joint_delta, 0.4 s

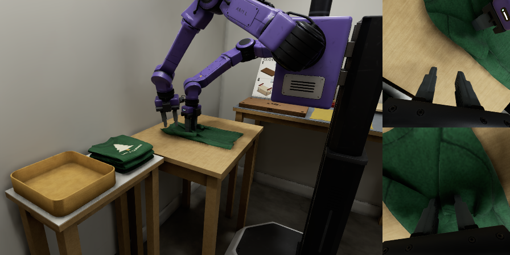R joints 88 11 57 73 81 68 54, 527 -43 740, 0 0 -100, -22 -97 0, 32. L joints 124 -10 2 90 43 -42 114, 533 124 819, 0 -26 -97, -86 -48 13, 36. Torso joints 732. Base. Camera -11 920 1149, 46 -82 -34, -87 -50 4

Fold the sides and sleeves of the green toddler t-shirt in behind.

R498499500498500499500497
